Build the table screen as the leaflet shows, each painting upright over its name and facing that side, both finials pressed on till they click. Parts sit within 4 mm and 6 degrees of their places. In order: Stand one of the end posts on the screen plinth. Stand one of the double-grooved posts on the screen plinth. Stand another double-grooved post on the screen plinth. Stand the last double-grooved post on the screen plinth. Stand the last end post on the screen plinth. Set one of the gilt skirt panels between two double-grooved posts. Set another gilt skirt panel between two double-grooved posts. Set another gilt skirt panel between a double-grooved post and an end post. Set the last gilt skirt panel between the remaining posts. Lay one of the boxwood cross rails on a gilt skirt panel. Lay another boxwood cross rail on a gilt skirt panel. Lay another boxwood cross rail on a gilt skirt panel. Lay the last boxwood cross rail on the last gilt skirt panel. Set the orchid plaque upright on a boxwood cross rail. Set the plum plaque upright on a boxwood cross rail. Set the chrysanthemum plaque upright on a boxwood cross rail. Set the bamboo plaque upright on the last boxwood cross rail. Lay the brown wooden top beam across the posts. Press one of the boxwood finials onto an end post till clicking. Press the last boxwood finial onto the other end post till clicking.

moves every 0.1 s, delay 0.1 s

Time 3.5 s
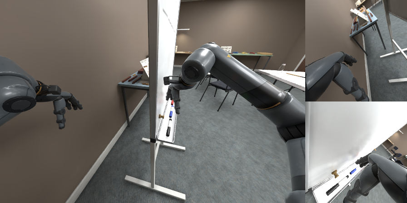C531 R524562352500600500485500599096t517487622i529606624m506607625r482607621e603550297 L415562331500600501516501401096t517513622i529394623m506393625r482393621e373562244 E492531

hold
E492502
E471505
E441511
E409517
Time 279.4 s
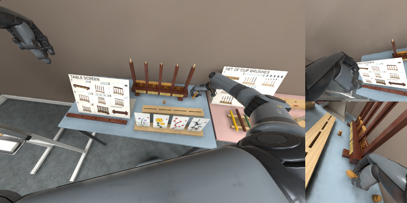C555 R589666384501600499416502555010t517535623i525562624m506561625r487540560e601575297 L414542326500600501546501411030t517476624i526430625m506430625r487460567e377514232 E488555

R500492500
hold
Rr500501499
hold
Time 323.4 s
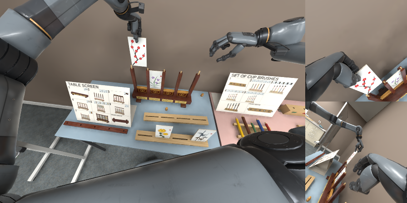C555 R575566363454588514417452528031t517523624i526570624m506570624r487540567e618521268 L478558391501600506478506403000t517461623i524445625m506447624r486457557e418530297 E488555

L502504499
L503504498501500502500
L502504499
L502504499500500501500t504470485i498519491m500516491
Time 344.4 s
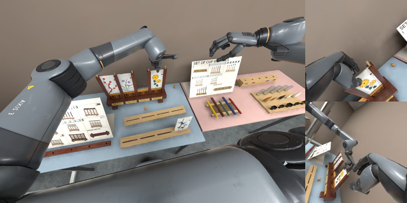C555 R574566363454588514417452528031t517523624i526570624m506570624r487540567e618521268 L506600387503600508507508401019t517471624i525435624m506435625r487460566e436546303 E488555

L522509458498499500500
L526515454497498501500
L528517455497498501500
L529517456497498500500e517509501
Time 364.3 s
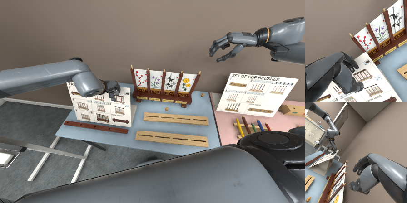C555 R575566363454588514417452528031t517523624i526570624m506570624r487540567e618521268 L443614338499600502496502400042t516482624i526424624m506424625r487460567e377535257 E488555

L465533480499503500500
L464534482499503500500
L464534483499503500500
L464533483500502500500
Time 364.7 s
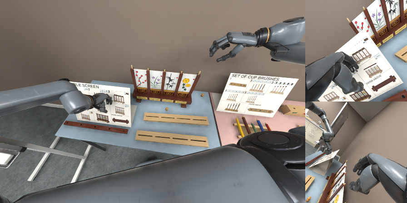C555 R575566364454588514417452528031t517523624i526570624m506570624r487540567e618521268 L429627330499600501492501400042t516483624i526424624m506424625r487460567e374537248 E488555

L464534483500502499500
L463535484
L464535486500502500500
L465536489
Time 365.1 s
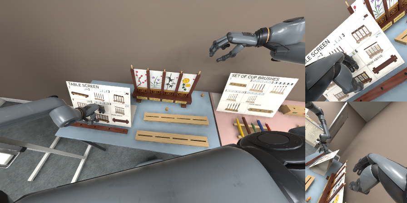C555 R575566364454588514417452528031t517523624i526570624m506570624r487540567e618521268 L411645322500600501488501401042t516483624i526424624m506424625r487460567e372540241 E488555

L468534492
L472531493
L479523495500501500500
L486514497
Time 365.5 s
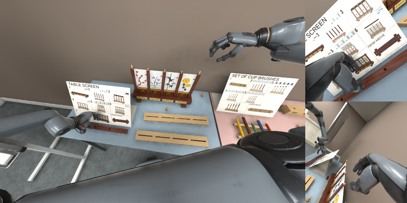C555 R575566363454588514417452528031t517523624i526570624m506570624r487540567e618521268 L399658318499600500487500401042t516483624i526424624m506424625r487460567e372543242 E488555

L493506499
hold
hold
hold
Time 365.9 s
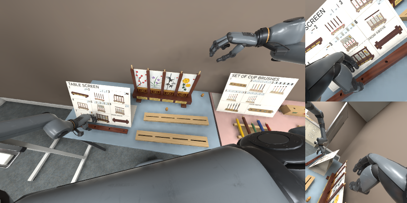C555 R575566364454588514417452528031t517523624i526570624m506570624r487540567e618521268 L395662317500600501486501401042t516483624i526424624m506424625r487460567e373544245 E488555

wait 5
L501500500
hold
hold
hold
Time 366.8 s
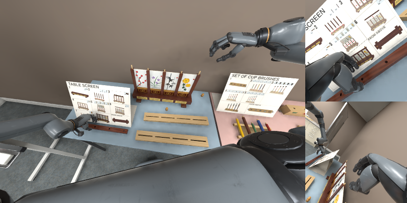C555 R575566363454588514417452528031t517523624i526570624m506570624r487540567e618521268 L395662317500600500486500401042t516483624i526424624m506424625r487460567e373544244 E488555

L500504500
L500509500
L499515499500499500500
L499519499
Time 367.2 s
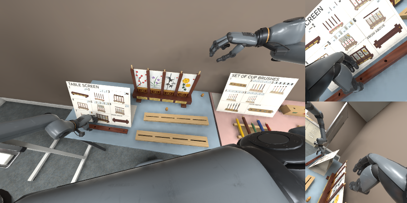C555 R575566363454588514417452528031t517523624i526570624m506570624r487540567e618521268 L395666317500600500487500401042t516483624i526424624m506424625r487460567e373548244 E488555

L499519499
L499515500t501496500i500502500m500503500
L500511500t501494500i500504500m500505500
L500507500t500494500m500505500
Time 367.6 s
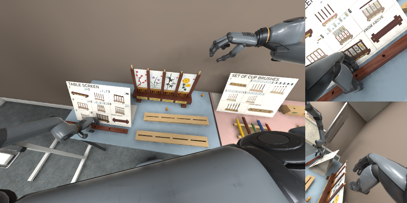C555 R575566363454588514417452528031t517523624i526570624m506570624r487540567e618521268 L395673317500600500487500401037t517480624i526426624m506427624r487460567e373554245 E488555

Lt500495500i500504500m500501500
Lt500496500i500504500m500498500
Lt500495500i500504500m500498500
Lt500495500i500499500
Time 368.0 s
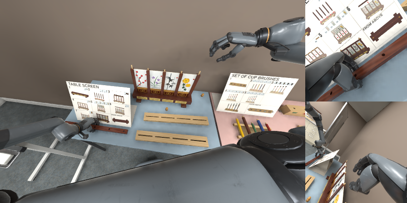C555 R575566364454588514417452528031t517523624i526570624m506570624r487540567e618521268 L395673317499600500487500401029t517474624i526430625m506428624r487460567e373555245 E488555

Lt500498500
Lt501488497i500506499m500506499r500500499
Lt502476491i499513497m500512496r500500497
Lt504467486i499518495m500516494
Lr500500497
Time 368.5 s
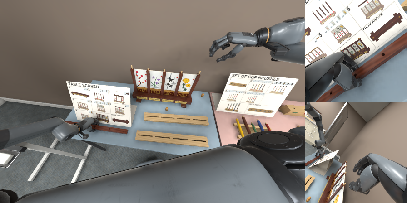C555 R575566363454588514417452528031t517523624i526570624m506570624r487540567e618521268 L395673317499600500487500401024t517471623i526430624m506430624r487460564e373555245 E488555

Li499518495m500516495r500500497
L500496500r500500497
L500492500m500516494r500500497
L500484500
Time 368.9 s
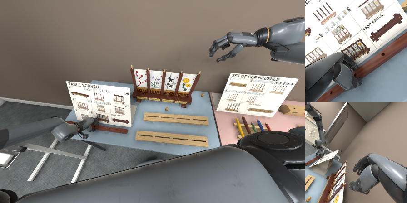C555 R575566363454588514417452528031t517523624i526570624m506570624r487540567e618521268 L395672317500600501487500401024t517470623i526430624m506430624r487460561e373554244 E488555

L500479499r500499497
L500478500
L501483500
L501491500r500499499
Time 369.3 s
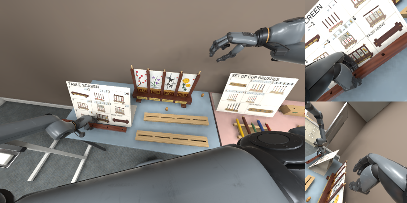C555 R575566364454588514417452528031t517523624i526570624m506570624r487540567e618521268 L395663317499600501487501401024t517470623i526430624m506430624r487459558e372546244 E488555

hold
hold
Lr500499499
L501499500
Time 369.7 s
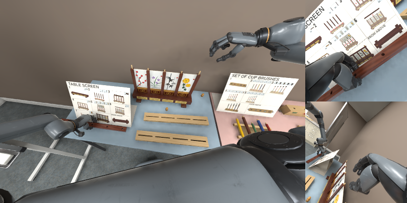C555 R575566363454588514417452528031t517523624i526570624m506570624r487540567e618521268 L395663317500600500487500401024t517470623i526430624m506430624r487458557e373545243 E488555

L506495500
L514490501
L525483503
L534476504e499497495
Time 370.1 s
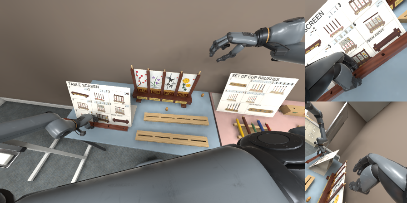C555 R575566363454588514417452528031t517523624i526570624m506570624r487540567e618521268 L400660317500600500487500401024t517470623i526430624m506430624r486457557e372546242 E488555

L541471505
L545469506
L546469507
L545469510
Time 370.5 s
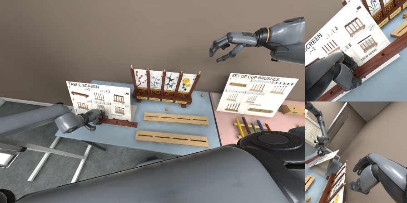C555 R575566363454588514417452528031t517523624i526570624m506570624r487540567e618521268 L420646320499600501488501401024t517470623i526430624m506430624r486457556e372545242 E488555

L545469512
L544469514
L544468515
L545468515e509501531
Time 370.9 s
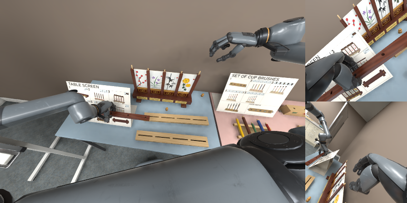C555 R575566363454588514417452528031t517523624i526570624m506570624r487540567e618521268 L440632327500600501488501401024t517470623i526430624m506430624r486457556e374546251 E488555

L544469515e513500534
L544469515
L543469517
L541470520
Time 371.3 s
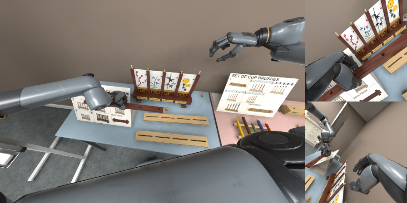C555 R575566363454588514417452528031t517523624i526570624m506570624r487540567e618521268 L457621333500600501488500401024t517470623i526430624m506430624r486457556e379546263 E488555

L538471525
L536472530501501500500
L535472534
L533472535
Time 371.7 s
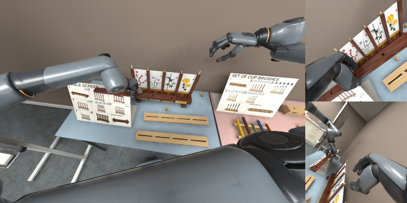C555 R575566363454588514417452528031t517523624i526570624m506570624r487540567e618521268 L476607347499600501487501401024t517470623i526430624m506430624r486457556e393546282 E488555

L533473535
L533473536
L533473535
L533473535
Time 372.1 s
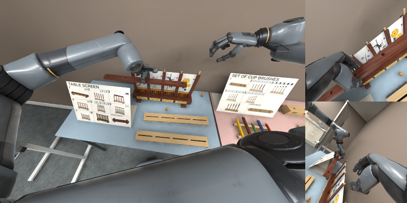C555 R575566363454588514417452528031t517523624i526570624m506570624r487540567e618521268 L489596361500600500487500401024t517470623i526430624m506430624r486457556e405543292 E488555

L535474534
L537476532
L539478529501500500500
L538481527
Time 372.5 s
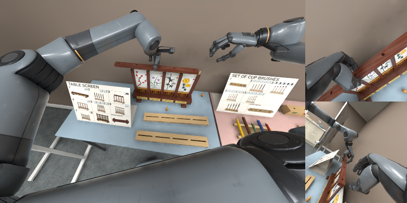C555 R575566363454588514417452528031t517523624i526570624m506570624r487540567e618521268 L507585377499600500487500401024t517470623i526430624m506430624r486457556e430539302 E488555

L532487521
L524493515
L513501509
L504507505
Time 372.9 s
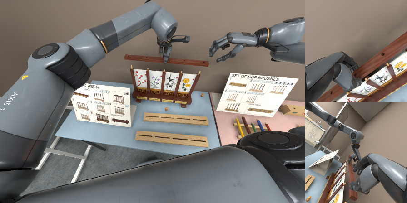C555 R575566363454588514417452528031t517523624i526570624m506570624r487540567e618521268 L518581384499600500487500401024t517470623i526430624m506430624r486457556e444537303 E488555

L499511502
L499511500
L500511500
L500511499
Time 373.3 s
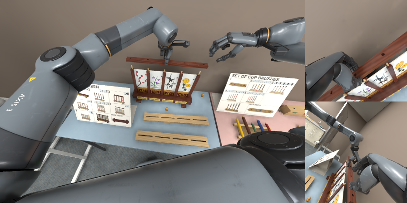C555 R575566363454588514417452528031t517523624i526570624m506570624r487540567e618521268 L518587385500600501487501401024t517470623i526430624m506430624r486457556e446539303 E488555

L500510499
L499509500
L499506500
L499503500
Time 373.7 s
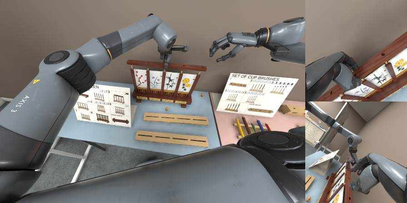C555 R575566363454588514417452528031t517523624i526570624m506570624r487540567e618521268 L518591385500600501487501401024t517470623i526430624m506430624r486457556e446541303 E488555

L500501499
L500500499
hold
Lt505470488i498519495
hold
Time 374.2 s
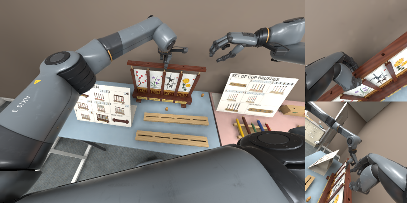C555 R575566363454588514417452528031t517523624i526570624m506570624r487540567e618521268 L518592385500600501487501401024t517470623i526430624m506430624r486457556e446542303 E488555

hold
hold
hold
hold
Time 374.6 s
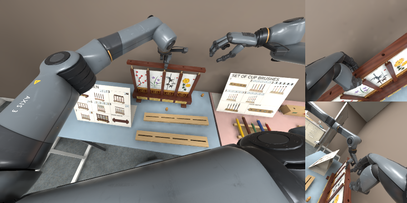C555 R575566363454588514417452528031t517523624i526570624m506570624r487540567e618521268 L518592385500600501487501401024t517471623i526430625m506430624r486457556e446542303 E488555

hold
hold
hold
L499500499500500499500
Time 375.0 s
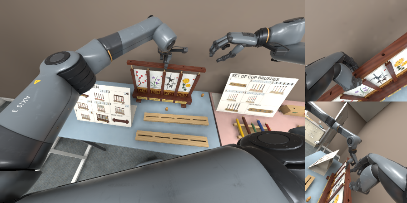C555 R575566363454588514417452528031t517523624i526570624m506570624r487540567e618521268 L518592385500600501487501401024t517471623i526430625m506430624r486457556e446542303 E488555

L499502499
L499503500499500499500
L499504500
L499504500
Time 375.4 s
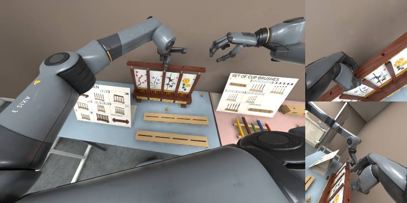C555 R575566363454588514417452528031t517523624i526570624m506570624r487540567e618521268 L518593385501600500487500401024t517471623i526430625m506430624r486457556e445543303 E488555

L500504499
L500504499
L500504500
L500504500
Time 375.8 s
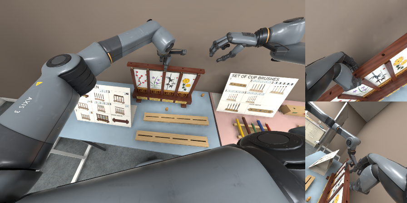C555 R575566363454588514417452528031t517523624i526570624m506570624r487540567e618521268 L518595385501600500487500401024t517471623i526430625m506430624r486457556e445543303 E488555

L500504499
L500504499
L499504500
L499504499
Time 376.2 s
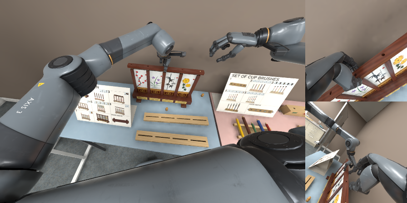C555 R575566363454588514417452528031t517523624i526570624m506570624r487540567e618521268 L518598385501600500487500401024t517471623i526430625m506430624r486457556e446545303 E488555

L500504499
L500504500
L500504499
L500503499
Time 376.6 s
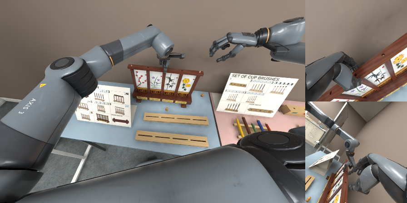C555 R575566363454588514417452528031t517523624i526570624m506570624r487540567e618521268 L518600385501600500487500401024t517471623i526430625m506430624r486457556e446546303 E488555

hold
hold
hold
hold
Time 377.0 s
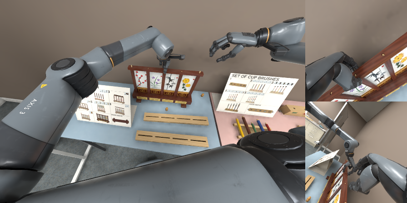C555 R575566363454588514417452528031t517523624i526570624m506570624r487540567e618521268 L518601385501600500487500401024t517471623i526430625m506430624r486457556e446546303 E488555

L500500499t502483495i499511497m500509497
Lt500498500i500501500m500501500
L500499500t500501500i500499500m500499500
Lt500501500i500498500m500498500
Lt500501499i500498500m500498500
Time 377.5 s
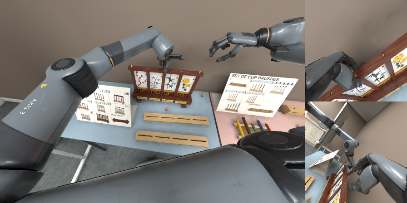C555 R575566363454588514417452528031t517523624i526570624m506570624r487540567e618521268 L518601385501600500487500401028t517473624i526429625m506429624r486457556e446546303 E488555

Lt500502500i500498500m500498500
Lt500510500i501493500m500492500r500501503
Lt500510500m500493500r500501505
Li500497500m500496500r500501505
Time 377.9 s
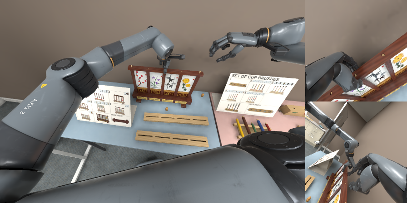C555 R575566363454588514417452528031t517523624i526570624m506570624r487540567e618521268 L518600385501600500487500401038t517479624i526424625m506424624r487458558e446546303 E488555

Lt500503500m500501500r500501506
Lr500501505
Lr500501504
hold
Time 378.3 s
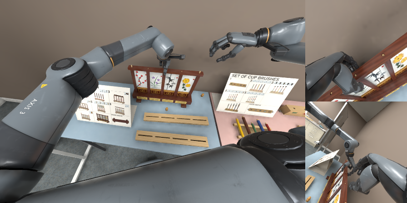C555 R575566363454588514417452528031t517523624i526570624m506570624r487540567e618521268 L518600385501600500487500401045t517484624i526423625m506423624r487459565e446546303 E488555

Lr500500501
L500498500
L500494500
L500489497
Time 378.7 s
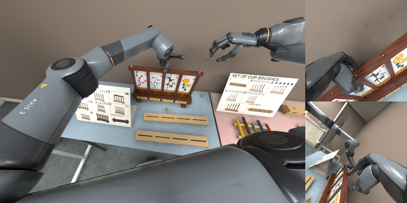C555 R575566363454588514417452528031t517523624i526570624m506570624r487540567e618521268 L518599385501600500487500401044t517484624i526423625m506423624r487460566e446545303 E488555

L501483491
L503482483501500500500
Re500500499 L507486472502500500500e486493500
L510498464502500501500t500499500i500501500m500501500e488497500
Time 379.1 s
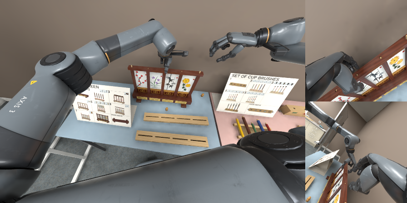C555 R575566363454588514417452528031t517523624i526570624m506570624r487540567e618521268 L520593378501600502487502401044t517484624i526423625m506423624r487460566e441542303 E488555

L512513462502499501500e492502500
L512528465
L510540472501500500500
L506549480
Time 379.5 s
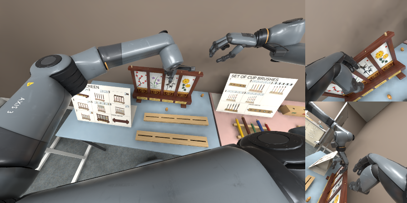C555 R575567364454588514417452528031t517523624i526570624m506570624r487540567e618521268 L524602364501600504488504401043t517483624i526424625m506424624r487460566e439544303 E488555

L504552488
L502555492
L501555494
L501555495
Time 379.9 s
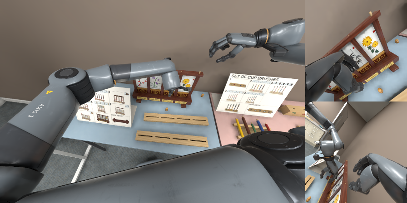C555 R575567363454588514417452528031t517523624i526570624m506570624r487540567e618521268 L526628359500600505487505401043t517483624i526424625m506424624r487460566e442556302 E488555

L501556496e511531494
L502554496
L501549496
L501539496
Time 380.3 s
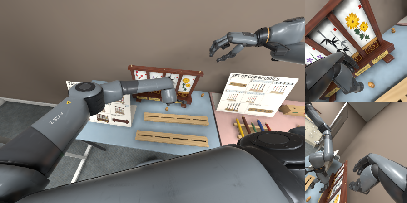C555 R575566363454588514417452528031t517523624i526570624m506570624r487540567e618521268 L527651357500600504487504401043t517483624i526424625m506424624r487460566e448567299 E488555

L500528497
L500516498
L500506499
hold
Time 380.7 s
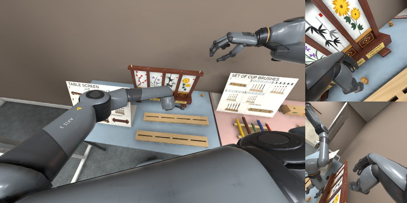C555 R575566364454588514417452528031t517523624i526570624m506570624r487540567e618521268 L527660357500600505487505401043t517483624i526424625m506424624r487460566e451572297 E488555

hold
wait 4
L499504501
L499510501
L500516500
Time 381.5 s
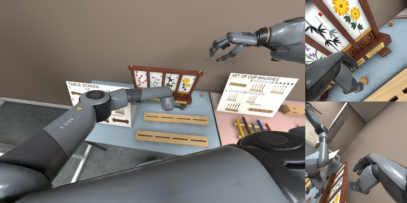C555 R575566363454588514417452528031t517523624i526570624m506570624r487540567e618521268 L527661357500600505488505401043t517483624i526424625m506424624r487460566e452573297 E488555

L500519501t500497500i500504500m500502500e506516492
L500518501t500492500i499509500m500508500e504520490
L499517500t500488500i499513500m500512500e504518490
L499512500t500488500i499513500m500512500e504511493
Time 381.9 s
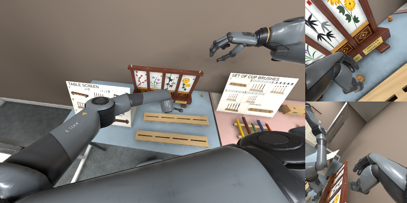C555 R575566363454588514417452528031t517523624i526570624m506570624r487540567e618521268 L527669357500600504487504401033t517478624i526430625m506429624r487460566e454580293 E488555

L500507499500500500500t500489500i499507499m500507500
L500503500t500497500i500505499m500505500
Lm500501500
Lt501495498i500505499m500502499r500500499
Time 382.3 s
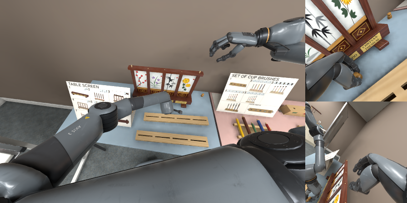C555 R575566364454588514417452528031t517523624i526570624m506570624r487540567e618521268 L527672357500600504487504401015t516470624i525439625m506438625r487460566e455581292 E488555

Lr500500498
Lt501493498i500505499m500503499r500500497
hold
hold
Lr500500499
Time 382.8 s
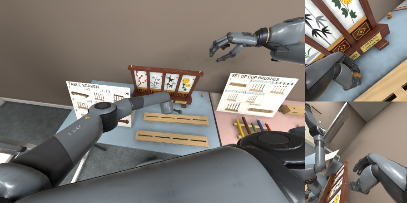C555 R575566364454588514417452528031t517523624i526570624m506570624r487540567e618521268 L527672357500600504487504401013t517469623i525440625m506439624r487460563e455581292 E488555

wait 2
L500497500
L500492500
L500484500t501493498i500505498r500500499
L500479499t501492498i500506498r500499499
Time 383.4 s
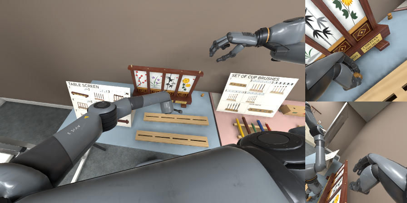C555 R575566363454588514417452528031t517523624i526570624m506570624r487540567e618521268 L527670357500600504487504401013t517469623i525440625m506439624r487460563e454580293 E488555

L500480499t501491498m500503499r500499498
L500485500t501490497i499507498
L500492500t502489497m500504498r500500498
L500497500t502488497i499508498m500505498r500500498
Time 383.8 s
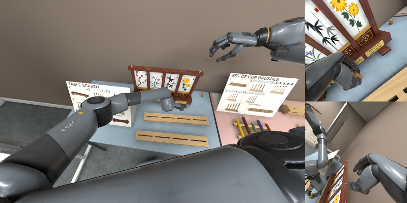C555 R575566364454588514417452528031t517523624i526570624m506570624r487540567e618521268 L527662357500600504488504401012t516468623i525440625m506440624r487459561e450576296 E488555

Lt502487497
Lt502486496i499509497m500506498r500499498
L499499500r500499498
L496493498500500497500t502488496m500505498
